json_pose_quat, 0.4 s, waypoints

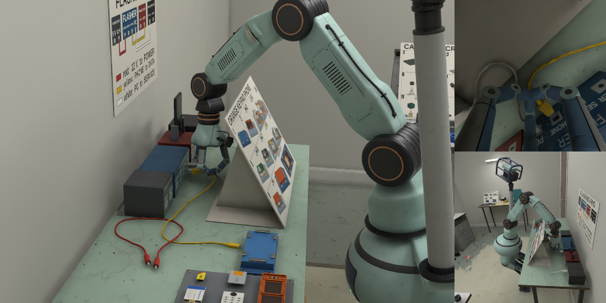R 419 -222 824, -2 9 -100, 96 27 0, 0, tips 0 -6 132, 5 4 132, -6 3 131. Base. Camera 179 1260 1472, 12 -93 -36, -99 -14 2
{"arm": {"position": [0.419, -0.222, 0.824], "rotation": [0.036, -0.605, -0.795, -0.028], "gripper": 0.000, "thumb": [0.000, -0.006, 0.132], "index": [0.005, 0.004, 0.132], "middle": [-0.006, 0.003, 0.131]}, "base": [0.000, 0.000, 0.000]}

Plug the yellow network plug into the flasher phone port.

{"arm": {"position": [0.426, -0.224, 0.822], "rotation": [0.042, -0.601, -0.797, -0.038], "gripper": 0.010, "thumb": [0.000, 0.009, 0.120], "index": [-0.014, -0.009, 0.113], "middle": [0.012, -0.007, 0.113]}}
